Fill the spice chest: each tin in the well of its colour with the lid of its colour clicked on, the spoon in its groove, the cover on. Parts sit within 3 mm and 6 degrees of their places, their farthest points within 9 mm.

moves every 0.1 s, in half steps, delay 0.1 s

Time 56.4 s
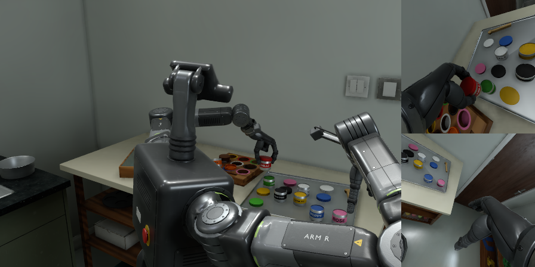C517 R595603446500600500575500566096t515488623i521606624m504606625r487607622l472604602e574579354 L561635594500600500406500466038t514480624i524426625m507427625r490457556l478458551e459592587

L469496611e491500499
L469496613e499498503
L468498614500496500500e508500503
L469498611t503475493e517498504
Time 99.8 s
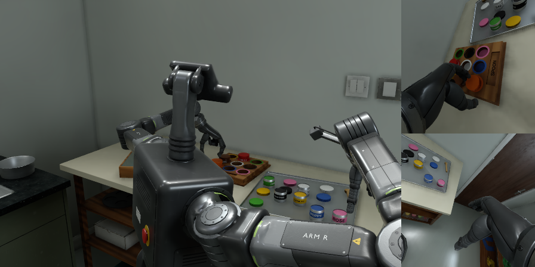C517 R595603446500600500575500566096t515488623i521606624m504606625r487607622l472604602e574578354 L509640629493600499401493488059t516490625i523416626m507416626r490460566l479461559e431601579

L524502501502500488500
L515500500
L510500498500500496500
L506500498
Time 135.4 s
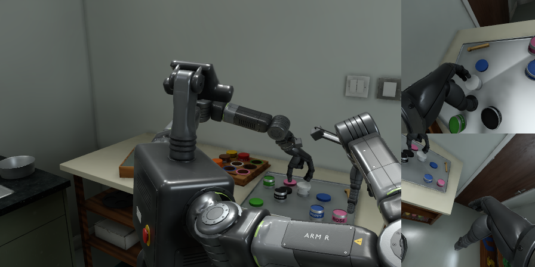C517 R595603446500600500575500566096t515488623i521606624m504606625r487607622l472604602e574578354 L588641563491600497406490466058t515490624i524417625m507417625r490459565l478461559e496575581

L490512498
L497518499
L497520499
L497520497
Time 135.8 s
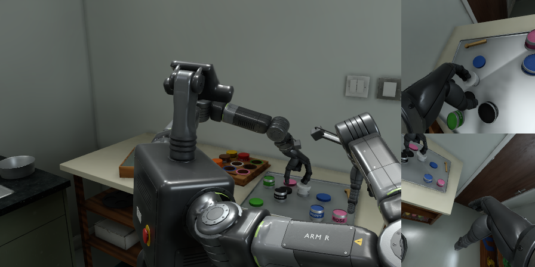C517 R596603446500600500575500566096t515488623i521606624m504606625r487607622l472604602e574578354 L586644562488599496407488467058t515490624i524417625m507417625r490459566l479461559e495575581

L495520498
L495526498499500503500
L493532499
Li500499501m500498501
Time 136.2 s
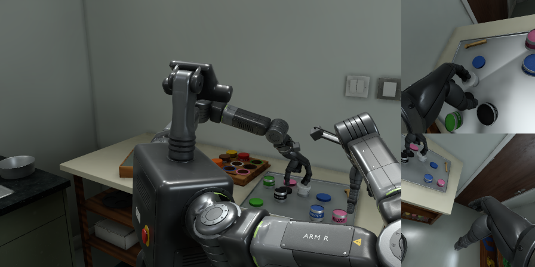C517 R595603446500600500575500566096t515488623i521606624m504606625r487607622l472604602e574578354 L586645562491599497406490466057t515490624i524418625m506418624r490459566l479461559e495576581

Li500498501
L494520500
L494510500m500497502
L496496502i500498501
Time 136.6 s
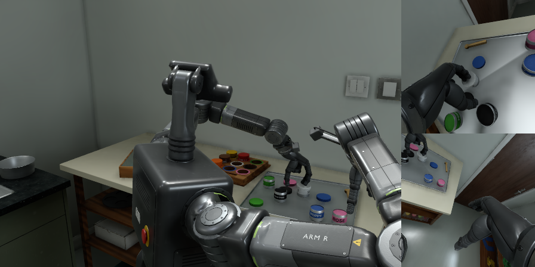C517 R595603445500600500575500566096t515488623i521606624m504606625r487607622l472604602e574578354 L586645562491600496406491466057t515490624i523418625m506418625r490459566l479461559e495577582

L498482501i500498501m501497501
L498474501
L500470500i500501500m500500499e502484495
L507480501501500497500i500501499m500502499e500486496
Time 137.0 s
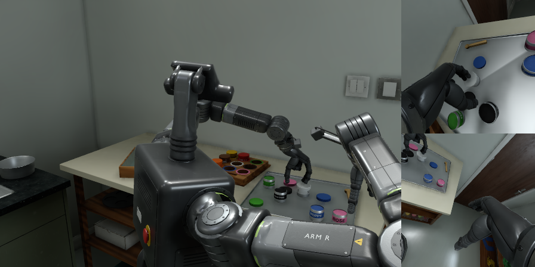C517 R596603446500600500575500566096t515488623i521606624m504606625r487607622l472604602e574579354 L586642563488599496407487467060t515490624i523415626m507415626r490459566l479461559e495576581

L518488506503500492500i500501499
L527498508505500487500m500501500
L531498511505500485500
L525500509503500488500
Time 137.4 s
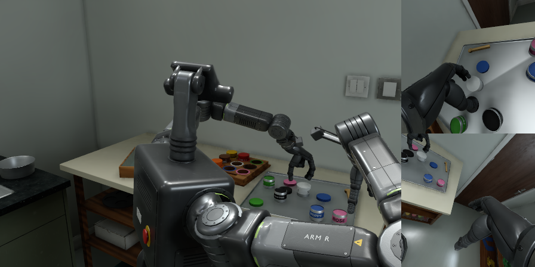C517 R596603446500600500575500566096t515488623i521606624m504606625r487607622l472604602e574579354 L590641564494600498406494466059t515490624i523417625m507417625r490459566l479461559e496575580

L516498506502500490500
L510498502
L504498500503500497500
hold
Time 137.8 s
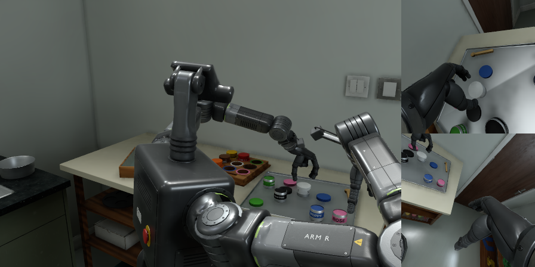C517 R595603446500600500575500566096t515488623i521606624m504606625r487607622l472604602e574579354 L594641565499600499406499466059t515490624i523416625m506417625r490459566l479461559e497576580

hold
hold
L499506503
L501516502
L501532502
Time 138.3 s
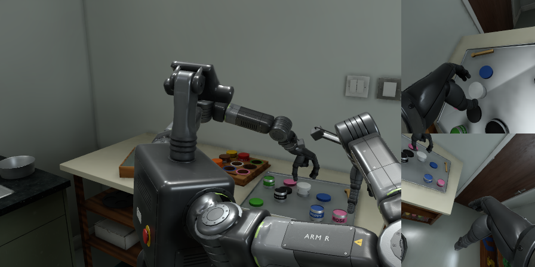C517 R595603446500600500575500566096t515488623i521606624m504606625r487607622l472604602e574579354 L594641565500600500406500466059t515490624i523416625m506417625r490459566l479461559e497576580

L502538499
L500534500
L500522500t500497500i500503500m500503500
L497510499t500495500i500505500m500505500
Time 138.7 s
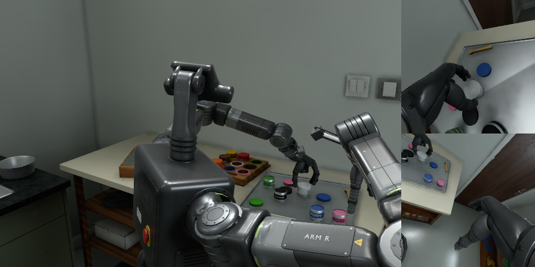C517 R596603446500600500575500566096t515488623i521606624m504606625r487607622l472604602e574579354 L595648566500600500406500466059t515490624i523416625m506417625r490459566l479461559e499579581

L497504499i500505500m500505500
Lt500495500i500505500m500505500
Lt500496500i500505500m500505500
Lt500501500i500505500m500505500
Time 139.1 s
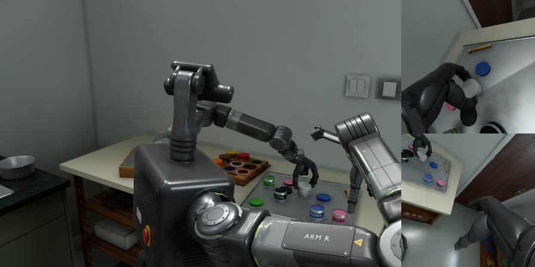C517 R595603446500600500575500566096t515488623i521606624m504606625r487607622l472604602e574579354 L595650566500600500406500466048t515486624i523422625m506422625r490459566l479461559e499580581

Lt500496500i500501500m500502500
Lt501487498i500504499m500504498r500500498l500500498
Lt501477496i499507499m500507498r500500497
Lt501477496i499509499m500509497l501500497
L498494501t501478496i499511498m499512497r500500497
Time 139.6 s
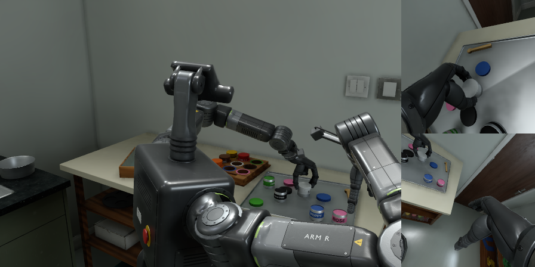C517 R596603446500600500575500566096t515488623i521606624m504606625r487607622l472604602e574579354 L595650566500600500406500466045t515484624i524423625m507423625r490459563l479461558e499580581

L497484499i499512498r500500497l501500498e501490497
L497468499l500500498e495484498
L499454498t502478496m500512497r500500497l500500498e496476495
L497450499
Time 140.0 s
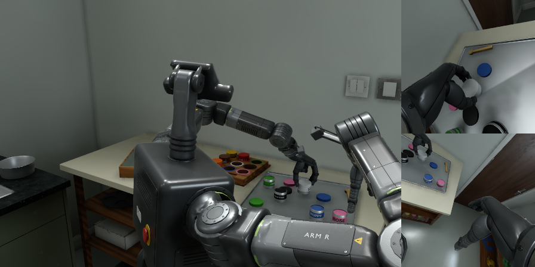C517 R596603446500600500575500566096t515488623i521606624m504606625r487607622l472604602e574578354 L595646566500600501406500466044t515484624i524424625m506424625r491460561l479461555e499578580

L500454500r499500497l500499498
L497470499
L499482498
L499488498r500499499l500499498
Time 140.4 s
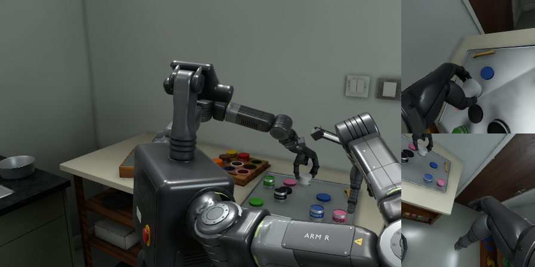C517 R595603446500600500575500566096t515488623i521606624m504606625r487607622l472604602e574578354 L595639566500600500406500466044t515484624i524424625m506424625r490460558l479460553e497575580

hold
hold
Lr500499499l500499499
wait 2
L495486504t502474495i499513498m500513497r500499499
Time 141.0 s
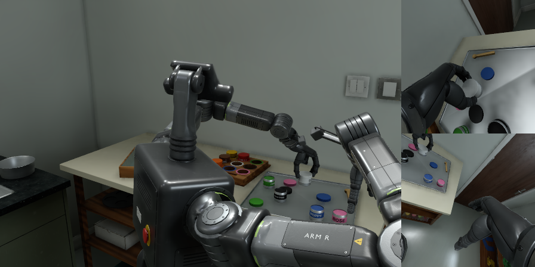C517 R596603446500600500575500566096t515488623i521606624m504606625r487607622l472604602e574578354 L595638566500600500406500466044t515484624i524424625m506424625r490458556l478458551e497574580

L488474512t502473494
L465474536500502500500
L445484560500506500500m500514496
L427492583500508500500e416522527
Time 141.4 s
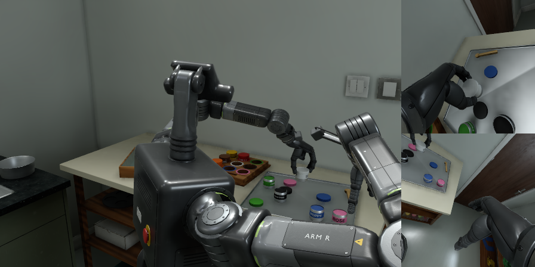C517 R596603446500600500575500566096t515488623i521606624m504606625r487607622l472604602e574578354 L591635570500600501406500467044t515484624i524424625m506424626r490457556l478458551e494574581

L421496590497510499500e408524524
L420498592500508500500e408530519
L421496592500508500500
L421498590500508500500
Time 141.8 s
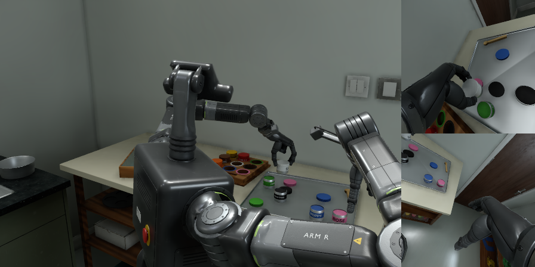C517 R595603446500600500575500566096t515488623i521606624m504606625r487607622l472604602e574578354 L576634588500600500404500473044t515484624i524424625m507424626r490457556l478458551e476579586

L419498591500508500500
L419498591500508500500
L420496593501508502500
L421496590501510502500
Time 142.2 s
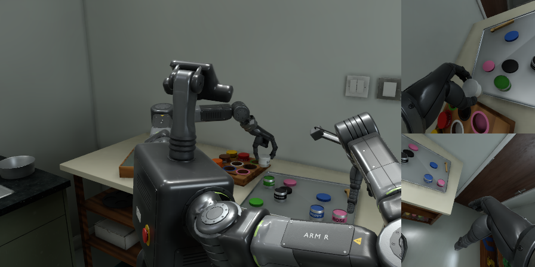C517 R595603446500600500575500566096t515488623i521606624m504606625r487607622l472604602e574578354 L562634604500600500403500477044t515484624i524424625m507424626r490457556l478458551e462587587

L421496590500510500500
L422500587500510500500
L427502583502510499500
L438510569503508501500
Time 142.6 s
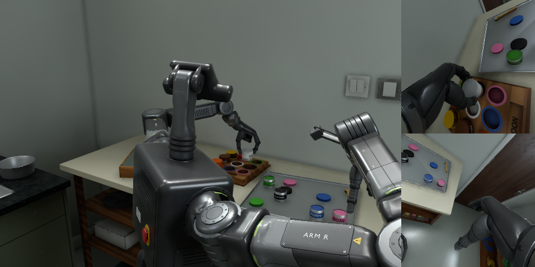C517 R595603446500600500575500566096t515488623i521606624m504606625r487607622l472604602e574578354 L545635624500600499401500484044t515484624i524424625m507424626r490457556l478458551e453592586

L456518551
L475522528
L488518514
L496514502
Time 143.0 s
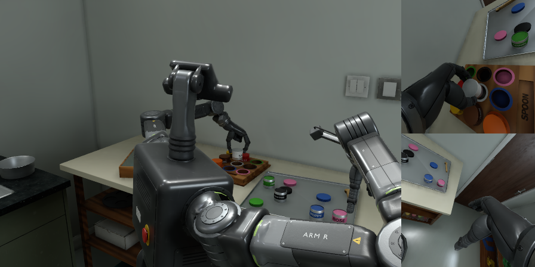C517 R595603446500600500575500566096t515488623i521606624m504606625r487607622l472604602e574578354 L537639633500600500401500487044t515484624i524424625m507424626r490457556l478458551e452594586

L499508498
hold
hold
L499498498
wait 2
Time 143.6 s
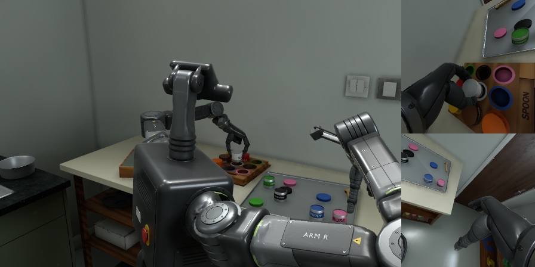C517 R595603446500600500575500566096t515488623i521606624m504606625r487607622l472604602e574578354 L537641634500600500401500487044t515484624i524424625m507424626r490457556l478458551e451594586

hold
Lt503473494i497513497
L501496497
L503494497
hold
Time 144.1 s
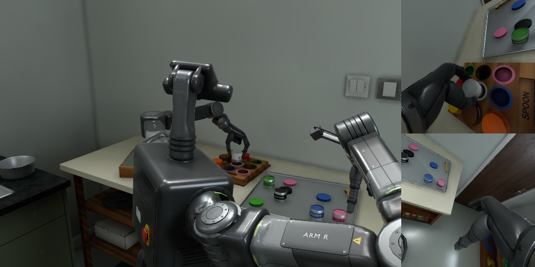C517 R595603446500600500575500566096t515488623i521606624m504606625r487607622l472604602e574578354 L537641634500600500401500487044t516484625i523424625m507424625r490457556l478458551e451594586

hold
hold
L501506497
L501514497
L501518497
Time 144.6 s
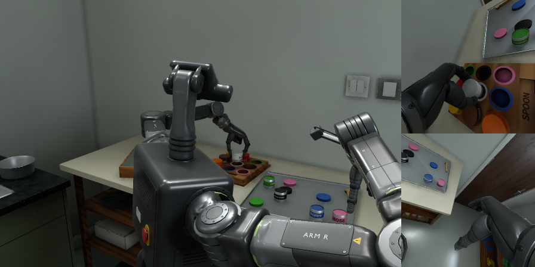C517 R595603446500600500575500566096t515488623i521606624m504606625r487607622l472604602e574578354 L537641634500600500401500487044t516484625i523424625m506424625r490457556l478458551e452594586

L501516497
L501518497t501473494i499513498m500513496
L499518498
L498518496
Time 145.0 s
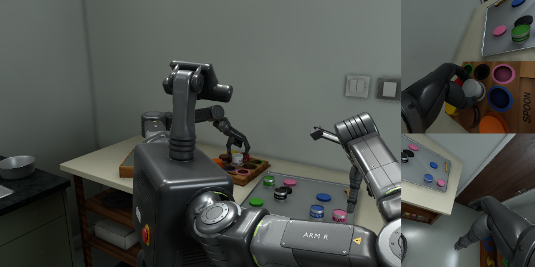C517 R595603446500600500575500566096t515488623i521606624m504606625r487607622l472604602e574578354 L537645634500600500401500487044t516484625i523425625m506425625r490457556l478458551e452594586

L501520497
hold
L499502498
L499496498
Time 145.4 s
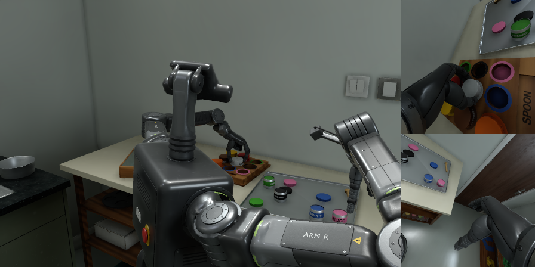C517 R595603446500600500575500566096t515488623i521606624m504606625r487607622l472604602e574578354 L537649633500600500401500487044t516484625i523425625m507425625r490457556l478458551e452595586

hold
hold
Lt500486498i500507499m500506499
L499494498t500501500i500501500m500501500
L499492498i500499500m500499500
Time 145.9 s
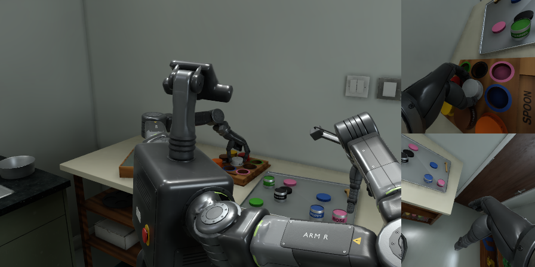C517 R595603446500600500575500566096t515488623i521606624m504606625r487607622l472604602e574578354 L537649633500600500401500487044t516484625i523424625m507424625r490457556l478458551e452595586

L501488497t500501500i499498500m500498500
L501480497t500501500i500497500m500498500
L504468494t500502500i500497500m500497500
L517452478t500505500i500494500m500494500r500500503l500501503
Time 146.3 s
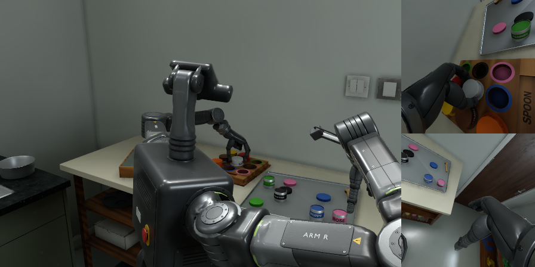C517 R595603446500600500575500566096t515488623i521606624m504606625r487607622l472604602e574578354 L537647634500600500401500487049t516487625i523422626m507422626r490457556l478458551e452595586

L537446458t500503500i500495500r500501503
L558458437t499502500r500502507l501502506
L574480423t499500500r500501504l501501503
L581494414l500500502
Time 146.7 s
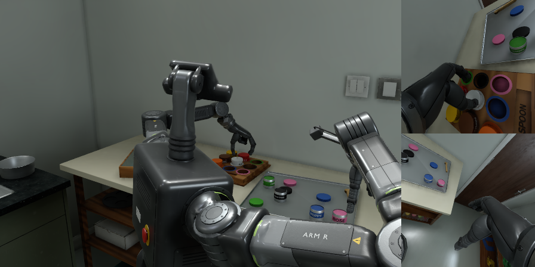C517 R595603446500600500575500566096t515488623i521606624m504606625r487607622l472604602e574578354 L544638627500600501401500487058t516490625i523417626m507417626r490459559l478459554e453593587

Re499500498 L583498413t500499500r500500502l500500502e543478504
L583498413
L583496413r500500502
L580500412r500500502l500500502
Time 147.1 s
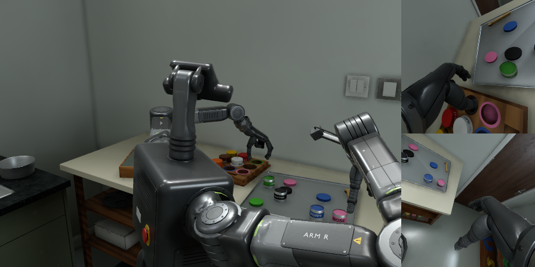C517 R595603446500600500575500566096t515488623i521606624m504606625r487607622l472604602e574578354 L560638610500600500401500487058t515490625i523417625m507416626r490459563l478460557e462589588

L581498414
L583498413r500500502e573472493
L581498414r500501501l501501501e576470490
L581496414e581474486
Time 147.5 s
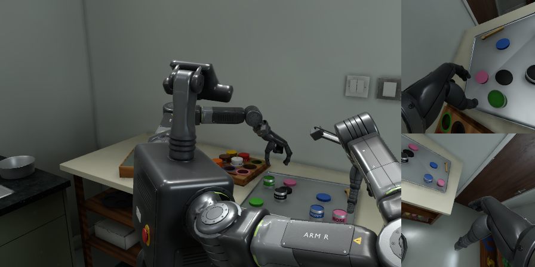C517 R595603446500600500575500566096t515488623i521606624m504606625r487607622l472604602e574578354 L576638594499600500401500487058t515490625i523417625m507416626r490459565l478460559e475585587

L581496414e583476480
L581496414
L581498414
L577500415
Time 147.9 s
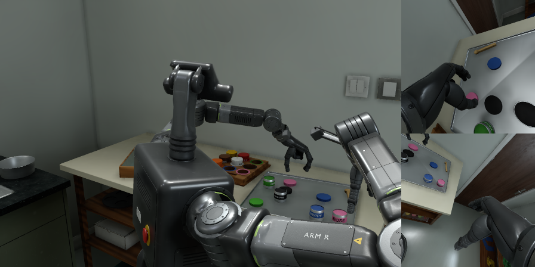C517 R596603446500600500575500566096t515488623i521606624m504606625r487607622l472604602e574578354 L593638577499600500401500487058t515490625i523417625m507416626r490460566l479461560e491580583

L574502419e585486460
L561508433
L544512451
L525516472
